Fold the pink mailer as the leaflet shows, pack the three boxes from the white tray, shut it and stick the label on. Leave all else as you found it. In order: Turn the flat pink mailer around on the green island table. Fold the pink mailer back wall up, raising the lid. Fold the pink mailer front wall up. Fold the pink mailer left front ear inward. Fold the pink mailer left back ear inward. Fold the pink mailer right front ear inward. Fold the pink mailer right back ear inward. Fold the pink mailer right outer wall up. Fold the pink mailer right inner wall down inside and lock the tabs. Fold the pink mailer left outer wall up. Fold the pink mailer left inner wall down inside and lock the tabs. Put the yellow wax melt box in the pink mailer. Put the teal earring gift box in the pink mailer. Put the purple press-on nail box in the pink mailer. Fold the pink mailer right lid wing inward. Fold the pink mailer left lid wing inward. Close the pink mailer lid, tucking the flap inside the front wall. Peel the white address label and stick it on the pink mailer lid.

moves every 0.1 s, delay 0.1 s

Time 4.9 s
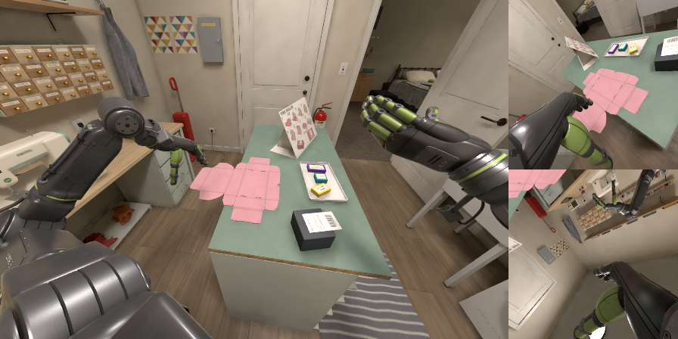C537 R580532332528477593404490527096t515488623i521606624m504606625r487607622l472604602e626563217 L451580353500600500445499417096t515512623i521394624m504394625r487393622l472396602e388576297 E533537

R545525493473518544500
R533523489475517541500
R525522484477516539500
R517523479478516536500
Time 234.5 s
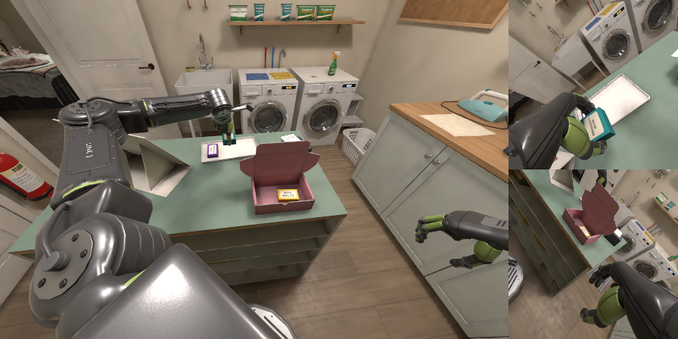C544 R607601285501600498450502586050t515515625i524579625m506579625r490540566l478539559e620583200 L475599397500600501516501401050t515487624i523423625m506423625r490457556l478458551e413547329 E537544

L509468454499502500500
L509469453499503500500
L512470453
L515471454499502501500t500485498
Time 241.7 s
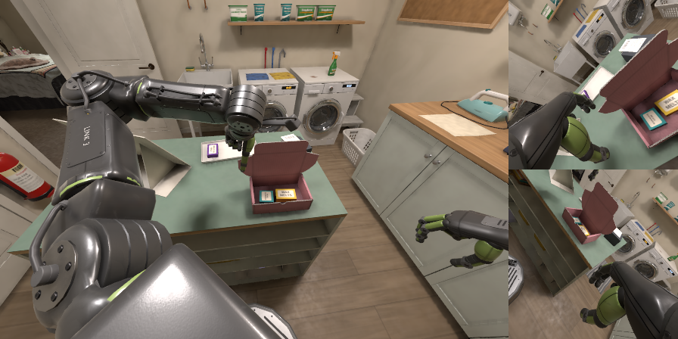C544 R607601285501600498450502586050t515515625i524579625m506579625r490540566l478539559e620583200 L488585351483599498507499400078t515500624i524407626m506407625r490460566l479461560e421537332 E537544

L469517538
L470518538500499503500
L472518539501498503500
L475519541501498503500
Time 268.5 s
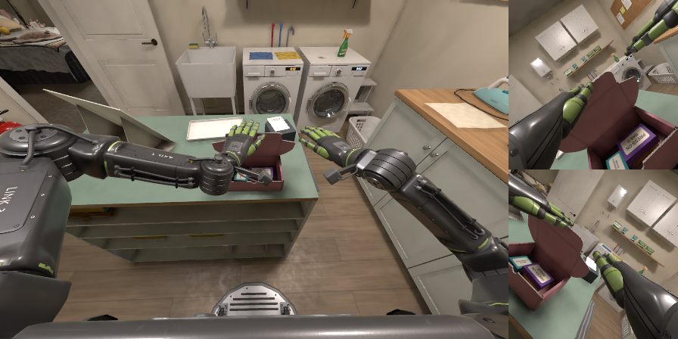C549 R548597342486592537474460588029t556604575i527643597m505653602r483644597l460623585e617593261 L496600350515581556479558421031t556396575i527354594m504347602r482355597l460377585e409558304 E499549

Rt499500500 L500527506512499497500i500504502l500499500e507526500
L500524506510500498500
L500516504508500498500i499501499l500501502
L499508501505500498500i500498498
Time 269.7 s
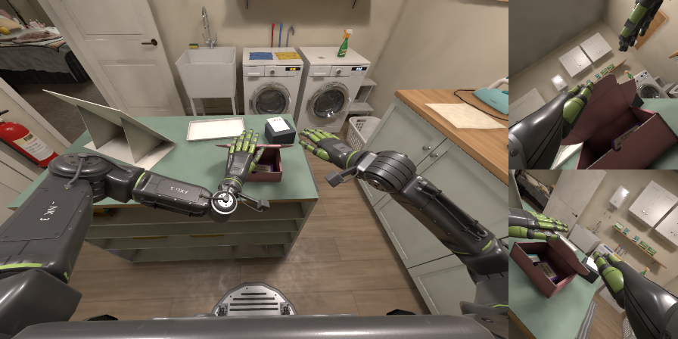C549 R549600341484592535467462586029t555604575i527643597m505653602r483644597l460623585e620591257 L497610353519567572483575436030t556396575i527356597m504347602r482355597l460377585e411569303 E499549

R507512492498485497500 Ll500500501
R507513491498485497500
R506514491497485497500
R506514491497484498500 Ll499500500
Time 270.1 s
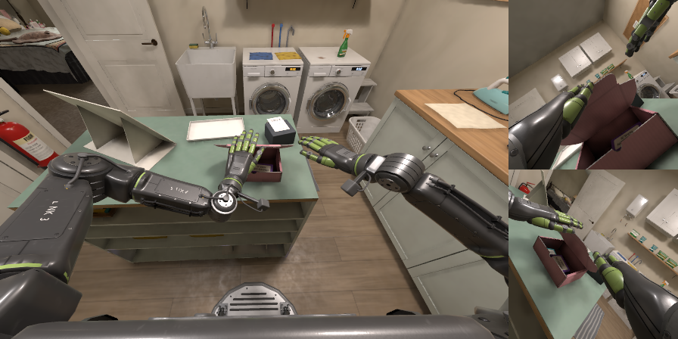C549 R552606337481594527447467578029t555604575i527643597m505653602r483644597l460623585e626582252 L497610353519566572483575436030t556396575i527356597m504347602r482355597l460376584e411569303 E499549

R506513493498484498500 Ll500502501
R506514494498484497500 Ll500502502
R503516499498484498500 Ll500501500
R499518504498484498500 Ll500501501
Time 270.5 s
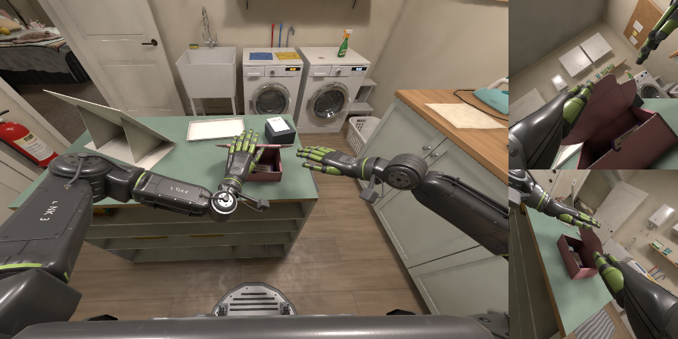C549 R554613335479596519428471564029t555604575i527643597m505653602r483644597l460623585e627579252 L497610353519567572483575436030t556396575i527356597m504347602r482355597l460377584e411569303 E499549

R495520511499484499500
R492522517500484500500 Ll500501501
R490523519501484500500 Ll500501501
R489522519501485499500 Ll500501501
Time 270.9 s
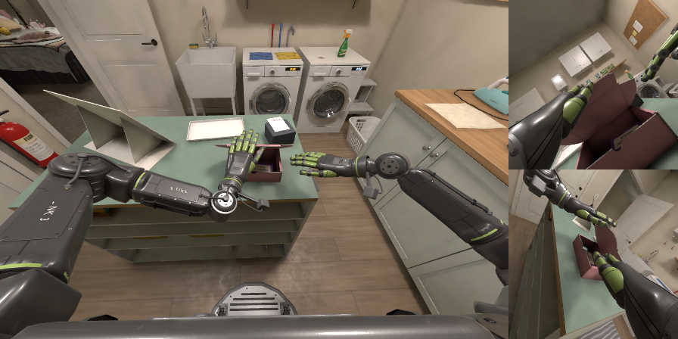C549 R552623341475596513415472545029t555604575i527643597m505653602r483644597l460623585e619589261 L497610353519567572483574436030t556396575i527356597m504347602r482355597l460377585e411569303 E499549

R488521516501488499500
R487519513500493500500
R489518508500497500500
R491516505
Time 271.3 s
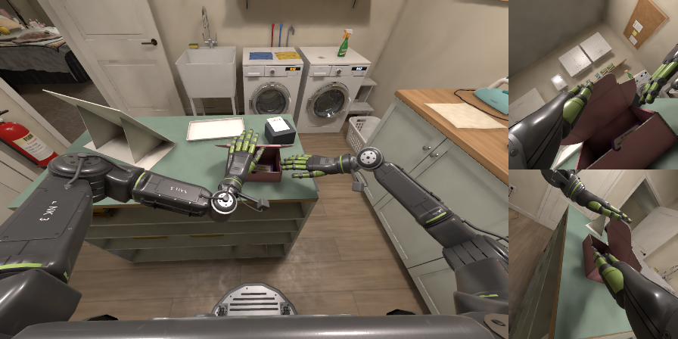C549 R547631347474596509410472534029t555604575i527643597m505653602r483644597l460623585e611596269 L497610352519567572483574436030t556396575i527356597m504347602r482355597l460377585e411569303 E499549

R494513502
R497511500
R499508499r500499501
R499508499i499499502r499499502 Ll499501501
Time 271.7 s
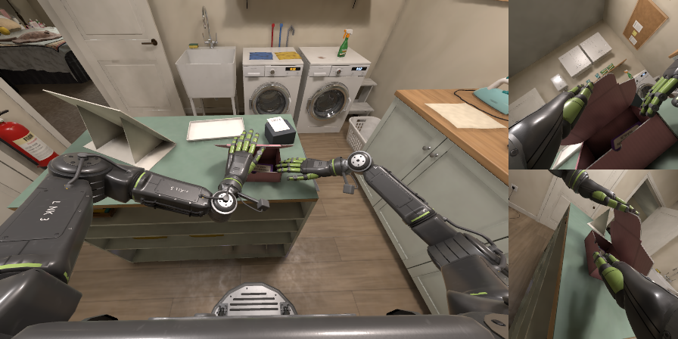C549 R546636349473596511411471534030t555604575i527644595m505654601r483646595l460623585e609598269 L497610353519567572483574436030t556396575i527356597m504347602r482355597l460378585e411569303 E499549

Ri499499502r499499502
Ri500499502 Ll500500502
Ri500498503m499497503r499496505
Ri500497504m499497504
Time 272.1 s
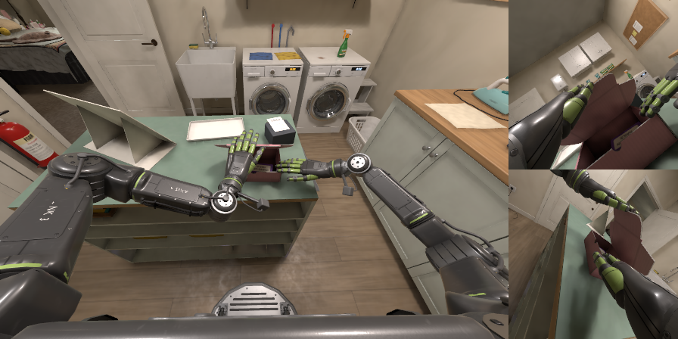C549 R546637349471595512411469534032t555604575i527646594m505655599r483648594l460623585e608599269 L497610353519567572483575436030t556396575i527356597m504347602r482355597l460377585e411569303 E499549

hold
R499505499m499497504r499496505 L500499502l500502502
R499506498i500497504m499496505r499496505 L500496504
R500509498m499496504 L500490507
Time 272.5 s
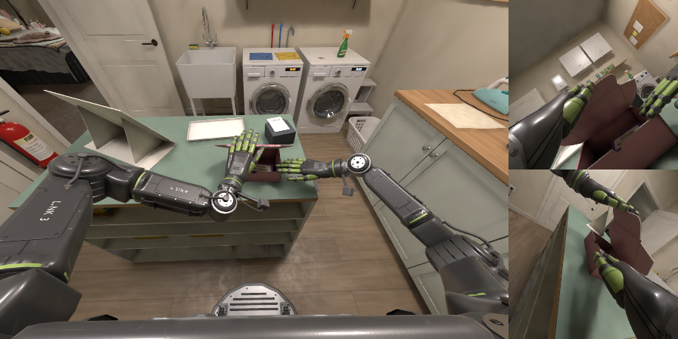C549 R546637349471595512411469533032t555604575i527645595m504655600r482647595l460623585e608599270 L497610353519566572483575436030t556396575i527356597m504347602r482355597l460378586e411569304 E499549

R500511498i500496504 L501485510500501500500
R499513498i499494506m499496505 L502483512499502500500l501500500
R499514498497500495500i499495505m499494507r499495506 L504482512e500485503
R500514498m499494507r499494507 L506482512499501500500l501499499e506484505
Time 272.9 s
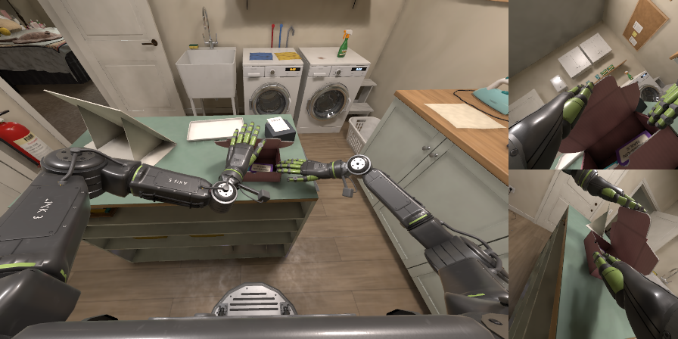C549 R545638350469594513412467533033t555604575i527646593m504657598r482649593l460623585e608600269 L499603359520567571481574435030t556396575i527356597m504347602r482355597l460378587e411564305 E499549

R500514498i500495506m499493508r499493508 L509483511498500500500l500499499
R500514498m499492509r499492509 L511486510498500500500
Rr500491510 L511489508499500500500
Ri500493508m499491510r500490511 L510493505
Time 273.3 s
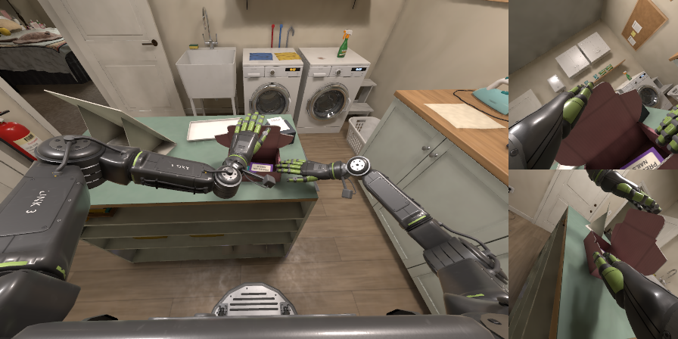C549 R545638350469594514412466533033t555604575i527647592m505657598r482649593l460623585e607600269 L503597363520569570481572434030t556396575i527356597m504347602r482355597l460377586e415560307 E499549

Rm499491511r500489512 L507496503
Ri500493508m499490511r499489512 L503498502
Ri500493508m498489512r499488512
Ri499493508r499488512
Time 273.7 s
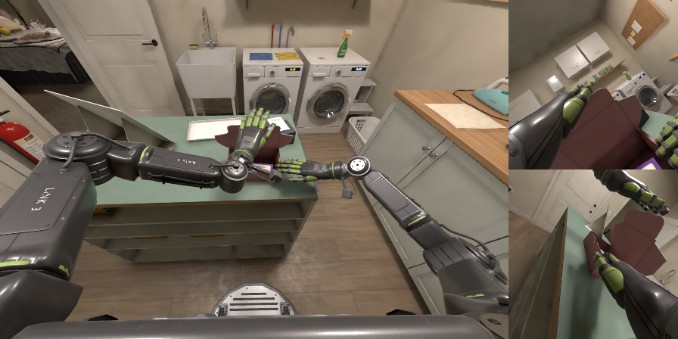C549 R545638350468594515412465532032t555604575i527646593m505655599r482647594l460623585e608600269 L506596364520569570481572434030t556396575i527356597m504347602r482355597l460377586e417560308 E499549

Ri499493509m498489512r500488512
Ri499492509m498489512
Ri499491510m498489512r500488512
Rr500488512
Ri500491510m499489511r500488512 L499500502
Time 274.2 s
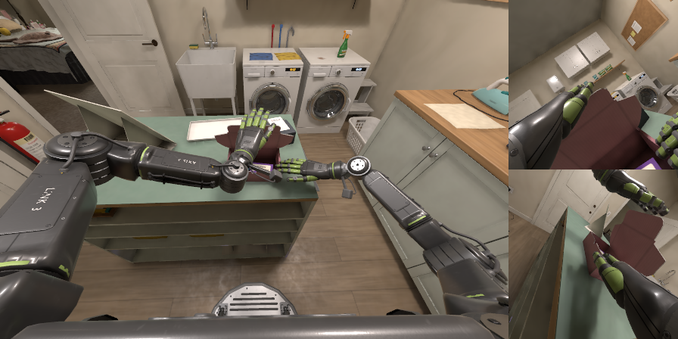C549 R545638350468594515412465532031t555604575i527645595m504654601r482646596l460623585e608600269 L506596364520569570481572434030t556396575i527356597m504347602r482355597l460377586e417560308 E499549

Ri500491510m499488511r500487513
Ri500490510
Ri500491509r501487513
Rm498489510
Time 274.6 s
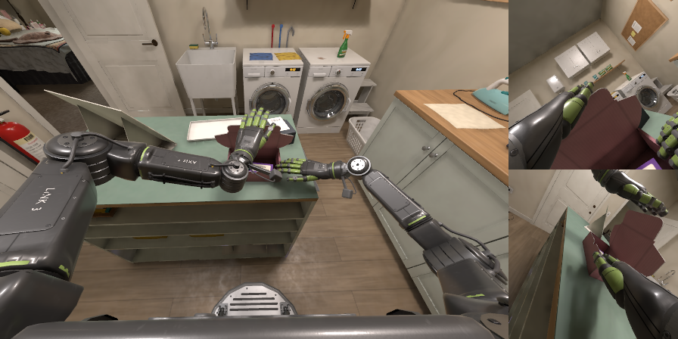C549 R545637350468593515412464532029t555604575i527644597m505652603r482645597l460623585e608600269 L506596364520569570481572434030t556396575i527356597m504347602r482355597l460377586e417560308 E499549

Ri500491509m498491509 L500502501
L500505501501500500500
L500509501502500499500
Rm498490510 L500513503504501499500e503509500
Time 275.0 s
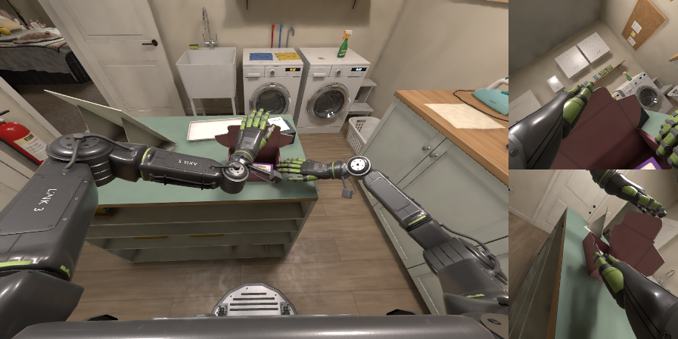C549 R545637350468593515412464532029t555604575i527644597m504652603r482645597l460623585e608600269 L506598364520568571481573435030t556396575i527356597m504347602r482355597l460377586e417562308 E499549

L500515505505501499500
Rm498491509 L500515507504500498500
L500516508503500499500l500501501
Rm499492509r502488512 L500517512501500499500
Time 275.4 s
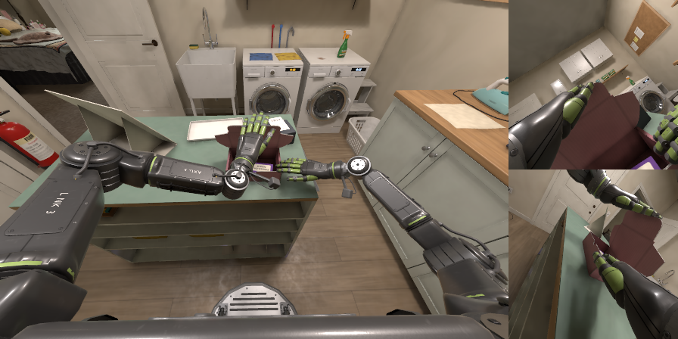C549 R545637351468593515412465533029t555604575i526643597m504652603r481645598l460623585e608600270 L506602367521561576482579441030t556396575i527356597m504347602r482355597l461373580e419566308 E499549

L499518514499500499500i500499499l499503504
L499517514l499506508
Rm500492508r503488512 L499516512i500500499l499507509
Rm500492508 L499512509i500501501r500502502
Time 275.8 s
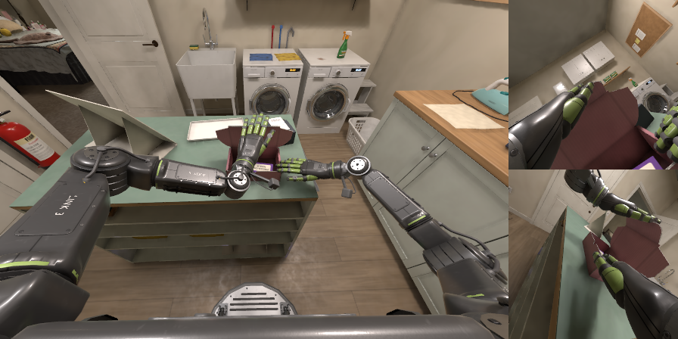C549 R545637351468593515412465533030t555604575i527644597m504654602r482645598l460623585e608600270 L506606371521560577482580442031t556396575i527355596m504346602r482355597l460375583e421569308 E499549

Li500501501r500501501l500506507
Rr502489511 Ll500505506
Rm499491509r502488512 L499502502r500499499l500505505
Li500501501l500504504
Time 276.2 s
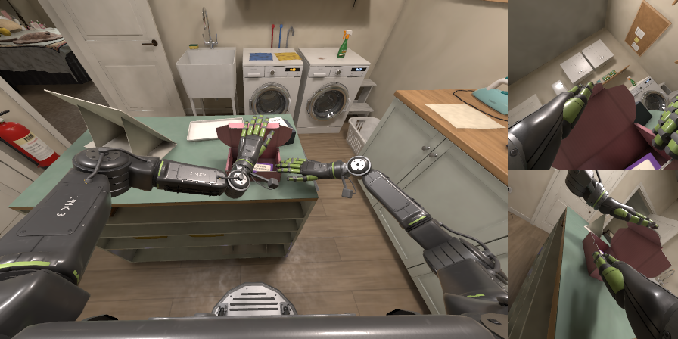C549 R545637350468593515412465533030t555604575i527644597m505653602r482645597l460623585e608600269 L506607371521561577482579442030t556396575i527356596m504346602r482356598l460378587e421569308 E499549

Rm498491509
L499503504l500502502
Rr502488511 L499504508e502498501
L500506513e506499502
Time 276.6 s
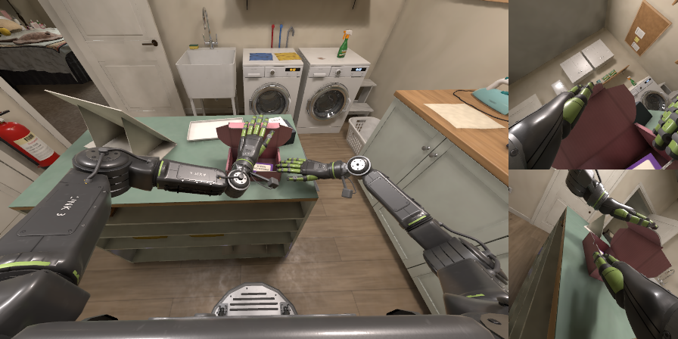C549 R545637350468593515412465533030t555604575i527644597m505653602r482645597l460623585e608600269 L506607372521561576482579442030t556396575i527357597m504346602r482355597l460379587e421569308 E499549

L500508518l500501501e507501502
Rm498492508 L500510520
Ri499490509 L500511521497500499500
L500511521496500500500
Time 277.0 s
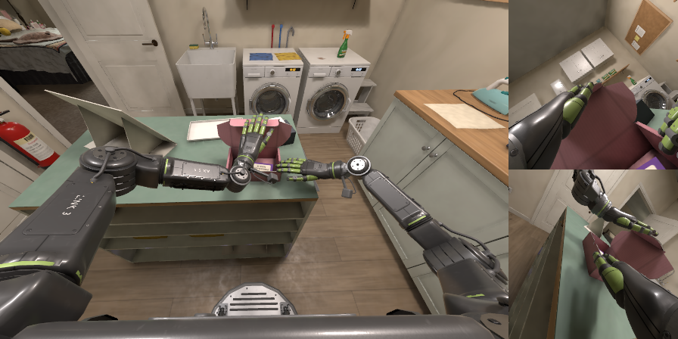C549 R545637350468593515412465533030t555604575i527643597m504653602r482645597l460623585e608600269 L507611381521562576483578440030t556396575i527357597m504346602r482355597l460379586e424570309 E499549

L500511520
Ri499490510 L499509516l501501501
Ri499489510 L499505509497501499500
Ri499489511 L500498500e498493501
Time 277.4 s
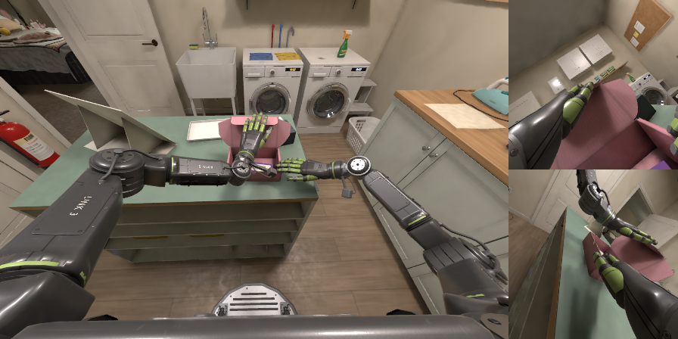C549 R545637350468593515412465533030t555604575i527643596m504653602r482645597l460623585e608600269 L507613386521564574482577439030t556396575i527357597m504346602r482355597l461378586e426571309 E499549

L499491492497500500500
L499488487497500501500
L499486486496500501500
Ri500490511m498493507 L499487486495500501500
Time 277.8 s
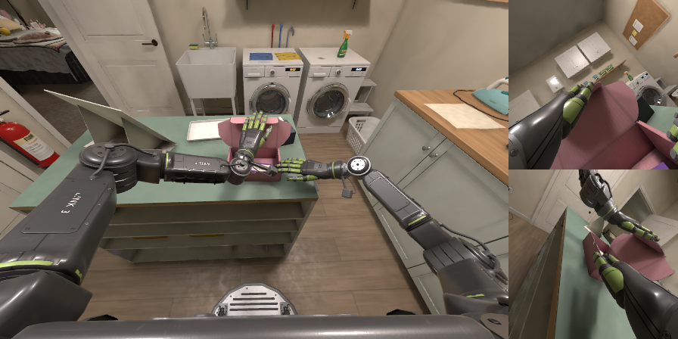C549 R545637350468593515412464533030t555604575i527643597m504653602r482645597l460623585e608600269 L506608379520568571481574435030t556396575i527357597m504346602r482355597l461379586e423566309 E499549

L500486486495500501500
Ri500490510 L499485487495500501500l500500501e493484500
Ri500491509 L499483490494500501500e496479501
Rr503488512 L499483493494500501500l499499500
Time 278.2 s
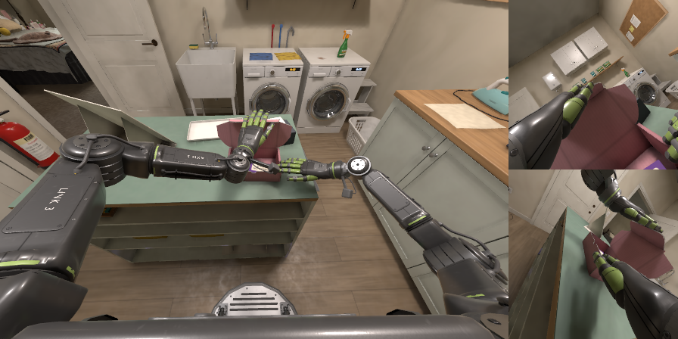C549 R545637350468593515412464533030t555604575i527644597m504653602r482645597l460623585e608600269 L506602374518574565480568429030t556396575i527357597m504346602r482355597l461378587e421559309 E499549

Ri499490510 L499486496495500501500l499499498
L499490498496500501500
hold
Ll501501501
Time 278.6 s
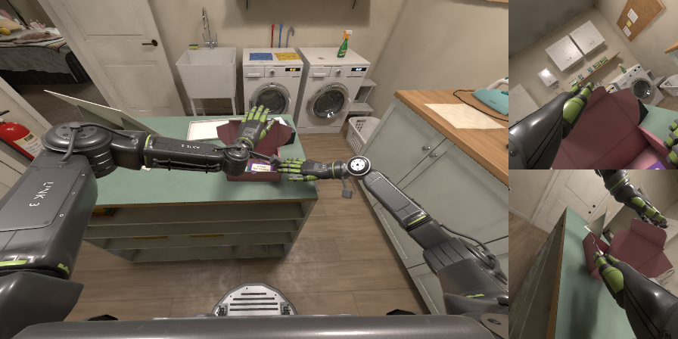C549 R545638350468593515412464533030t555604575i527644596m504653602r483645597l460623585e608600269 L506598373518577562479564426030t556396575i527357597m504346602r482355597l460379588e420555309 E499549

Ll500498497
Rr502487513
R502514495i499489510 L498500503500501501500
R504510495 L495500508498501502500
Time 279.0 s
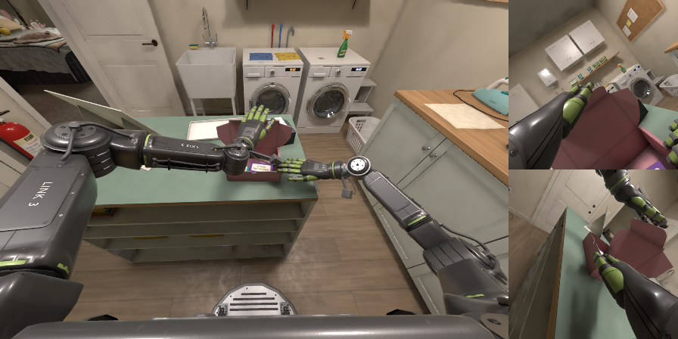C549 R545637350468593515412465533030t555604575i527644597m504653602r482645598l460623585e608600269 L506598373518577562478564426030t556396575i527357597m504346602r482355597l461380589e419555309 E499549

R507504495r502488512 L492502512497502503500
R511495495m498494507 L492506513496502503500
R514488495495500494500i500490509r503488510 L493510510497502503500
R514482496495502497500i500492507m499497503r503489509 L496514504498501502500t499499500l499497496e502501501
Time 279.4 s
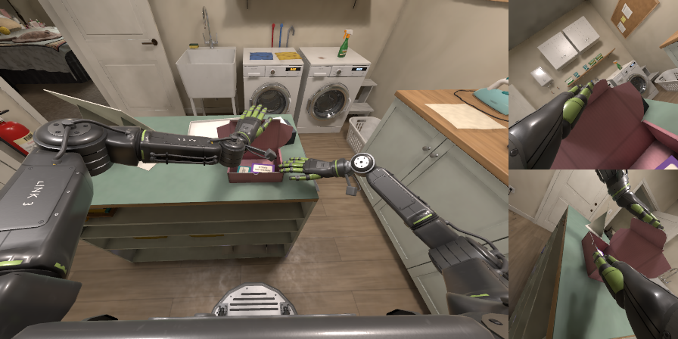C549 R549634348472595511411469534024t555604575i526637603m503649607r483636607l460623585e611597268 L503601378516580557473559424030t556396574i527357597m504346602r482355597l461379588e419553308 E499549

R509480497493504501500m499496504r501502498 L498517499l499498497e503505501
R504482497491505504500i500505496m501502497r498510491 L499516497l499498496e501511500
R500485498489507507500i500509492m501506494r498512489 L499514497e502512500
R499489498488508508500m502506493r498508492 L498513496t499500501l500497496
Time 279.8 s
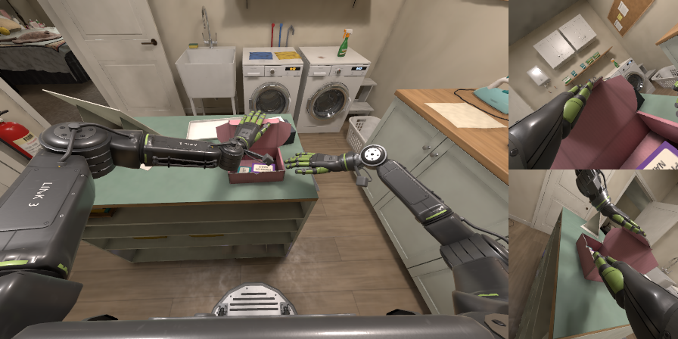C549 R551626347464593500417469547026t555604575i526639602m503651605r483642600l460623585e612594268 L502609377515581557473559424029t556396574i527357597m504346602r482355597l460379587e419557308 E499549

R498491498488508509500i500506494m501504496 L499512495l500497496
R498491498488508509500 L499511494t500501501l500498496
R499490498488508509500m500501499 L499510494t499500500l499499497
R499490498488508509500 L499509494t501500500l499500498
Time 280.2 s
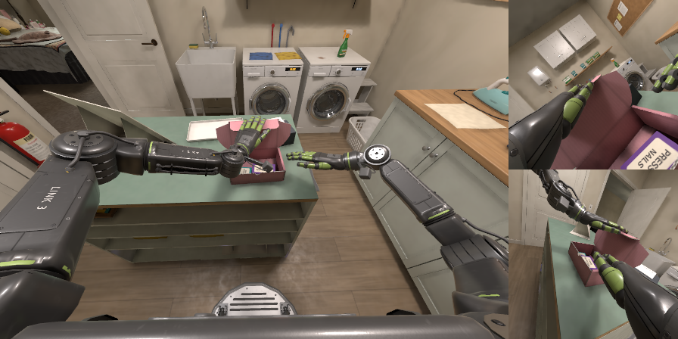C549 R550623346453588490427468560029t555604575i526643597m504653602r482645598l460623585e612594268 L502611376515580558473560425031t555396575i527355595m504346602r482355597l461375583e419560308 E499549

R498491498487508509500 L499509496t501500500l500503501
R498491498487508509500 Li500503504m500501500r500501501l499503501
R498491498488508509500 Lm500501501r500502502l499502499
R498491498488508509500 Lt501500500m500502502r500503503l499503502
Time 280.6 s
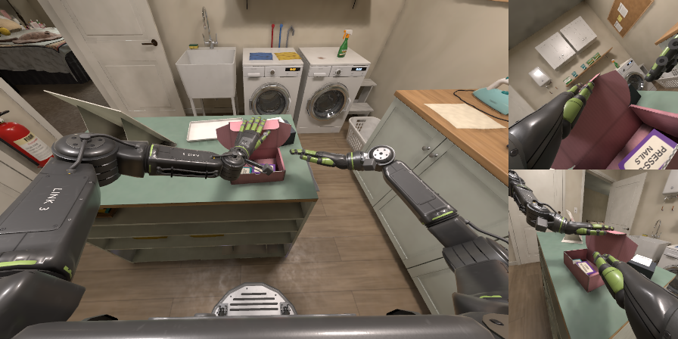C549 R549618345438576480441472576030t555604575i526643597m504653602r482645598l460623585e613595266 L502612375515580559473560425033t556396575i527353592m504345600r482353595l460375580e418561308 E499549

R498491498488508509500e505498496 Li500506507l499502502
R498491498488508509500 Lt499500500i500507508m500503503l499502503
R498491497488508508500 Lt498499500m500503504l500502504
R498491497488508509500 Li500507508r500503504l500503504
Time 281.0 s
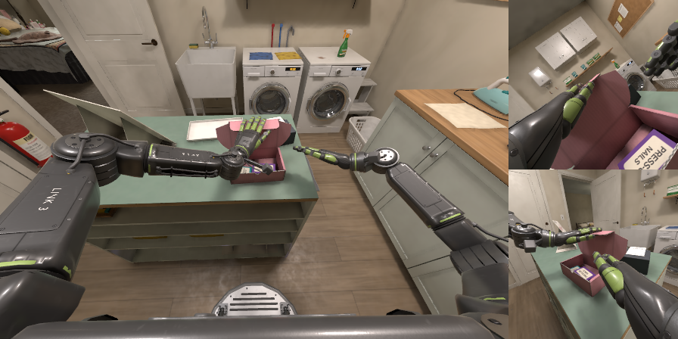C549 R548614344426563476455480587030t555604575i526643597m504653602r482645598l460623585e615593264 L502611375515579559473561425032t556396575i527354593m504346601r482354596l460375581e418561308 E499549

R498492497488508509500 Li500508509l500503505
R498492497488508509500 Lt501500500m500503504r501503504
R498491497488508509500 Li499509509l500503505
R498492497488508509500 Li499509510m500503503r501503504l500504505
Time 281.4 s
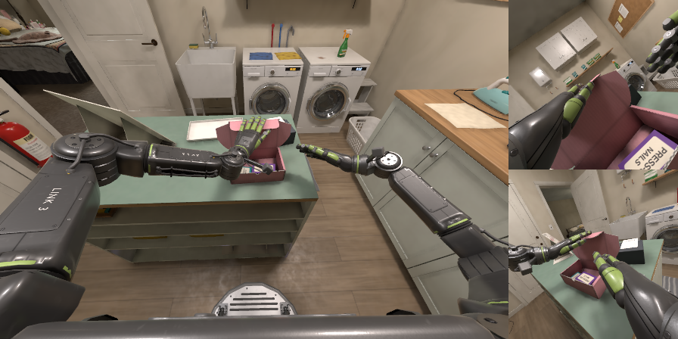C549 R547610343415547476468491594030t555604575i526643597m504653602r482645598l460623585e617593261 L502611375515579559473561425031t557396574i527355595m504346602r482355597l460375583e418561308 E499549

R498491497488508509500 Lm500502502r500503504l500503503
R498491497488508509500 Lt499500500l500504504
R498491497488508509500 Li499509510m500502502
R497492497488508509500 Lr501504504l500505506
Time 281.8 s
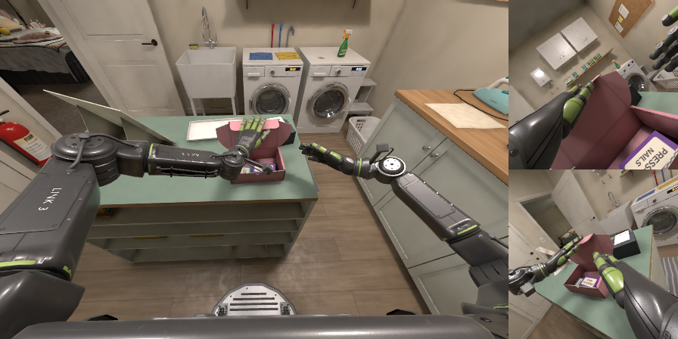C549 R546606342407530480481505598030t555604575i526643597m504653602r482645598l460623585e619592257 L502611376515579559473561426030t555396574i527355596m504347602r482355597l460376583e418561308 E499549

R498492497488508509500 Li500510510r501505505
R498492498488508509500 Li500509509r501504504l500504504
R499491503490507508500 Lr500502502l500504505
R501490513492505506500 Li499509509
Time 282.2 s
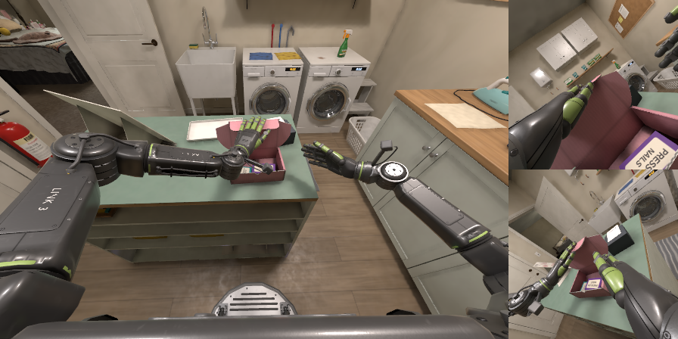C549 R546602343402515487490519598030t555604575i526643597m504653602r482645598l460623585e621591254 L502611376515579559473561426030t555396574i527356596m504348603r482356598l460376584e418561308 E499549

R502489526495503504500 Ll500504505
R503490539 Lm500500501r500501501
R500492545499500500500e481502539 Lm501500500
R492494546e477500541 Li499510510m500501500
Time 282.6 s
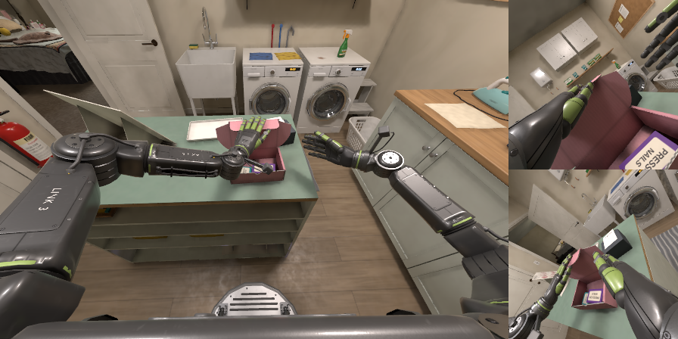C549 R547598358401512488491523597030t555604575i526643597m504653602r482645598l460623585e615592267 L502611376515579560473561426030t555396574i527356596m504346602r482356598l460376584e418561308 E499549

R484496538 Lm500501500
R478497526 Lm500502502l501505505
R478498515 Lm500501500
R482499506 Li500509509m500502501r501500500
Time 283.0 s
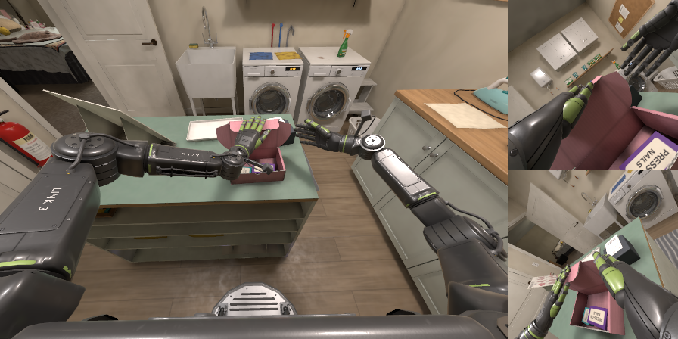C549 R539597371401512488491523597030t555604575i526643597m504653602r482645598l460623585e606592279 L502610375515579560473561426029t555396574i527357597m504347603r482356599l460377585e418561308 E499549

R488499501 Lm500501500
R494499499 Lm500500499
Lm500500498
Ri501500500 Li499508508m500500498r500499499
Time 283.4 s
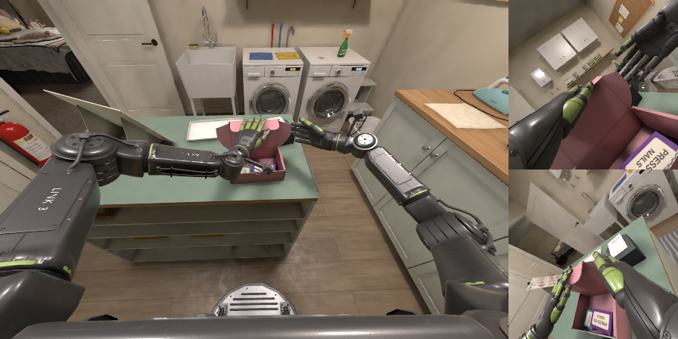C549 R537597371401512489492523597030t555604575i527643597m504653602r482645598l460623585e605593280 L502610375515579560473561426030t555396574i527357597m505347603r483355598l460377585e418561308 E499549

Lm500500498
R499499499500499500500 L498510496m500499497
R499498498500497500500 L498510494m500498496
R500498495500495500500 L499510492i499508508m500499496
R500498489500493500500 L499510490m500498495e500499500
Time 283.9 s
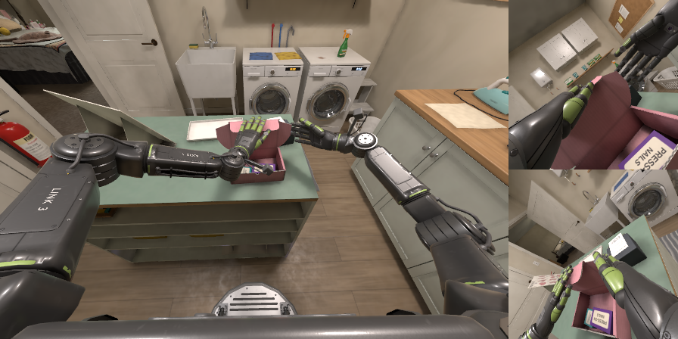C549 R537597369402512484487523596030t555604575i527644596m504653602r482645598l460623585e605593280 L502611374515579560473561426030t555396574i527356597m505346601r483355597l460377584e418561308 E499549

R499498483500494500500 L499509489m500497493e499497500
R497499477 L499509490m500500501r499501501
R492499474500498500500r500499501 L499509493m500501502l501505506
R487499475i499499502 L498509496m500501503
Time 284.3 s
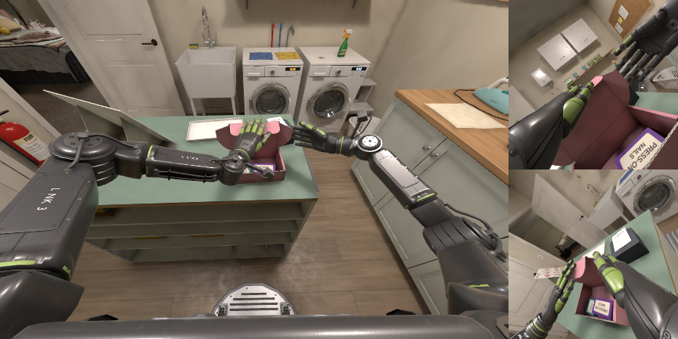C549 R536597361403512480483522596030t555604575i527644596m504654602r482647595l460623585e608593275 L502611371515579560473561426031t555396574i526356597m505344599r482354597l460377584e418560308 E499549

R481499480 Lm500502503
R476499486i499498502r500497503 Ll501506507
R473499493i500497503
R471500500r500499501e492500511 Lr500502502
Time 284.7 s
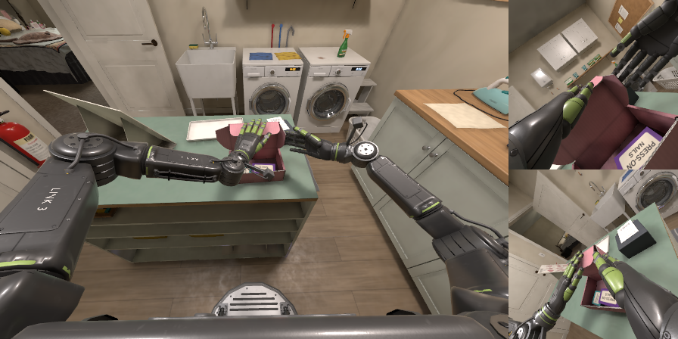C549 R526597355403512480483523596030t555604575i526643598m504655601r482644598l460623585e609594273 L502611371515579560473561426030t555396574i526356597m505346601r482354597l460376585e417560308 E499549

R472499507i500499501m501498502r500501499 Li500509509l501505505
R475499514i500501499 Lm500501501r500502502
R481499516m501497503
R487499513m501498502 Lr500502502l501506507
